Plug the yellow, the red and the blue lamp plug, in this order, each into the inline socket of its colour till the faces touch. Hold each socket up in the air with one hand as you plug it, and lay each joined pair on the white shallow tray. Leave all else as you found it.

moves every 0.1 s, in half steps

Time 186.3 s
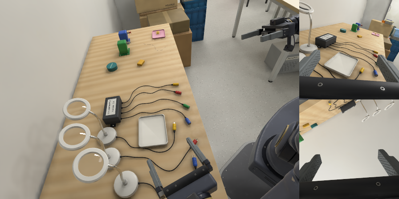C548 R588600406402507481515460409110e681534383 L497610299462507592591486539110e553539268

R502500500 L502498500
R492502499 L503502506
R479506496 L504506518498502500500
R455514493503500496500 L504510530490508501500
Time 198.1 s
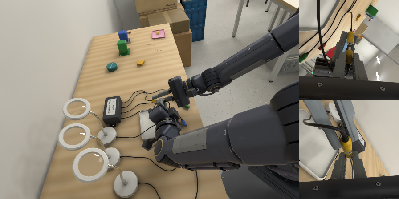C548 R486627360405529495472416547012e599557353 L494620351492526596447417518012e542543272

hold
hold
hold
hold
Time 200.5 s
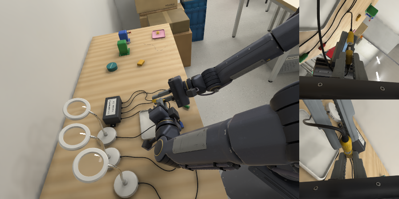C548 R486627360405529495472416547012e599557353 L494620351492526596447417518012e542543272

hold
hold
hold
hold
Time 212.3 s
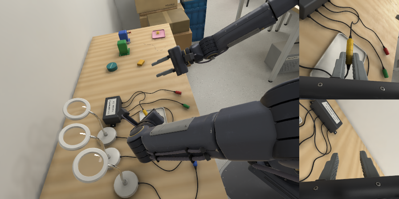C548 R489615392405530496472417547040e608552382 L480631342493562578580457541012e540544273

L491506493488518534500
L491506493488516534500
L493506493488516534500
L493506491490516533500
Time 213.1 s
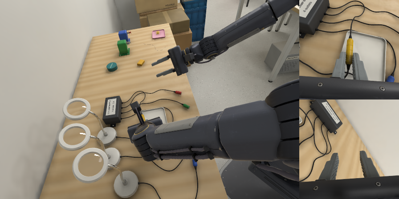C548 R489615392405530496472417547040e608552382 L475635339482568571597499526012e540544272

hold
hold
hold
L505506507500508502500
L508514513500516502500
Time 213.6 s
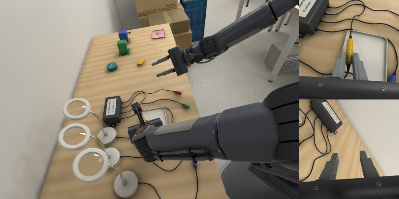C548 R489615392405530496472417547040e608552382 L476636340482568572597500524012e539545272

L510522513500520500500e469526492
L507526509500518500500
L504522503500512500500
L504510502
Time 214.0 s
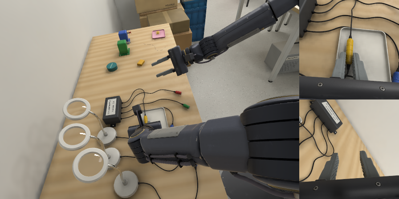C548 R489615392405530496472417547040e608553382 L477641342491567573599500512012e534550271

L504502500
hold
L502500500
hold
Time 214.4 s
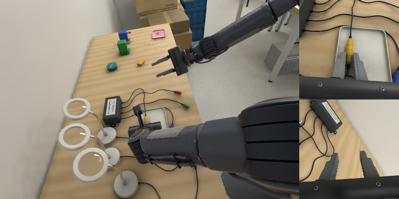C548 R489615392405530496472417547040e608552382 L477642342492568573599500511012e533550271

L502498500500500500511
hold
hold
hold
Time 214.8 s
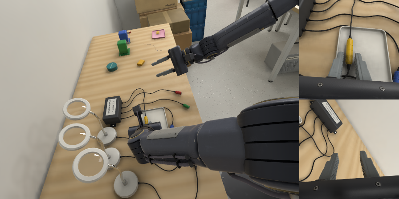C548 R489615392405530496472417547040e608552382 L477642342492568573599500511023e533550271

hold
hold
hold
hold
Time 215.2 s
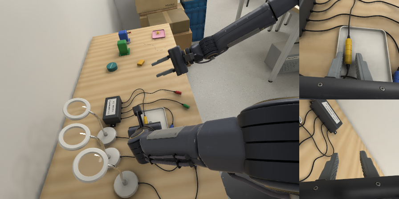C548 R489615392405530496472417547040e608552382 L477642342492568573599500511023e533550271

hold
hold
hold
hold
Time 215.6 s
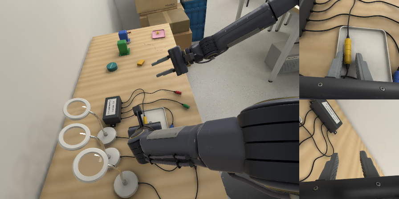C548 R489615392405530496472417547040e608552382 L477642342492568573599500511023e533550271

hold
hold
hold
hold
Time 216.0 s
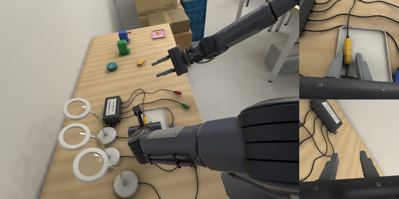C548 R489615392405530496472417547040e608552382 L477642342492568573599500511023e533550271

hold
hold
hold
hold
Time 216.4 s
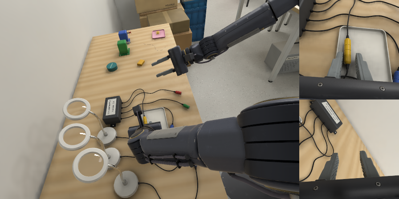C548 R489615392405530496472417547040e608552382 L477642342492568573599500511023e533550271

hold
hold
hold
hold
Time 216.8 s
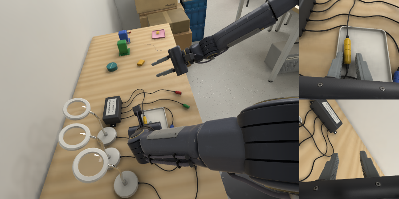C548 R489615392405530496472417547040e608552382 L477642342492568573599500511023e533550271

hold
hold
hold
hold
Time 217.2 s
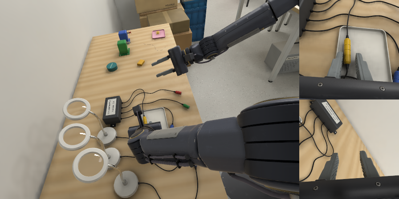C548 R489615392405530496472417547040e608552382 L477642342492568573599500511023e533550271

hold
R504500500506500499500 L502492500
R504504500512498497500 L504484498
R506508497521496491500 L507470493
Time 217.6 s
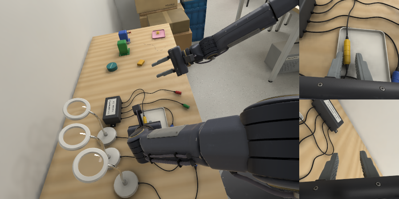C548 R489615392405532497470414542040e608552381 L477640342492568573599500511023e534549271

R508512497529496488500e493496473 L513460488500502500500
R509514495533494488500 L522456483500510500500
R509518493535492486500 L528458479500518500500
R509516495535492486500 L532466478502522500500
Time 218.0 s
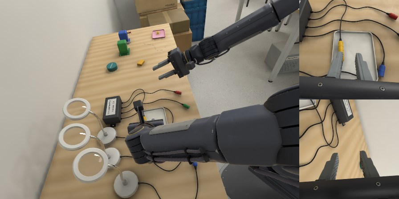C548 R490619391409541501460410519040e608551376 L481632338498567574600500503023e540545271

R511514495535492486500 L536474478502524500500
R513514494535490486500 L540480477502524500500
R514514496532490484500 L540484477502524500504
R515516494532488484500 L541488475502524500500
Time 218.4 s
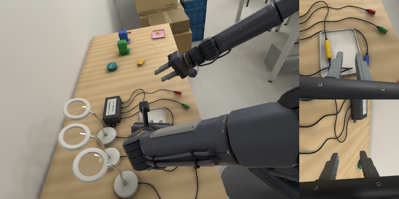C548 R493622390414550506450414493040e608550375 L489628333511566574599500485023e543543271

R515514494532488484500 L541492475502524500507
R517514492532488484500 L541494477502524498500
R517512494532486482500 L541496475502524498503
R519514492530484482500 L543498475502524500500
